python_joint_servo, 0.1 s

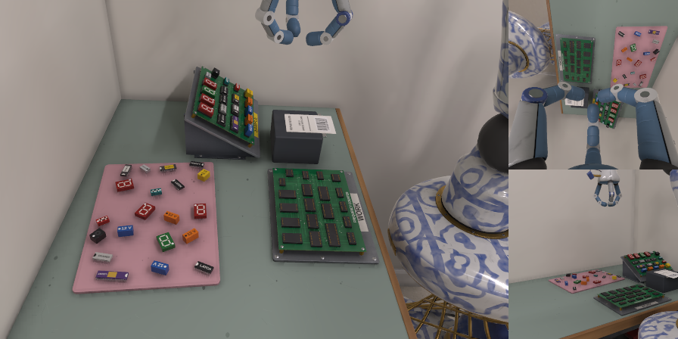R joints -9 15 -2 60 0 105 32, 478 55 379, 0 -1 -100, 91 -41 0, 20, tips 0 -22 133, 14 8 132, -14 8 132. Torso joints 483. Base. Camera 546 604 594, -3 -78 -63, -100 0 6
arm.servo_j([-0.157, 0.254, -0.028, 1.053, -0.003, 1.839, 0.552])
arm.gripper.move(0.020)
arm.move_thumb(0.000, -0.022, 0.133)
arm.move_index(0.014, 0.008, 0.132)
arm.move_middle(-0.014, 0.008, 0.132)
torso.move(0.483)
base.move(0.000, 0.000, 0.000)

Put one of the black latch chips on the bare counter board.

arm.servo_j([-0.155, 0.253, -0.028, 1.053, -0.002, 1.838, 0.549])
arm.gripper.move(0.016)
arm.move_thumb(0.000, -0.018, 0.133)
arm.move_middle(-0.013, 0.008, 0.133)
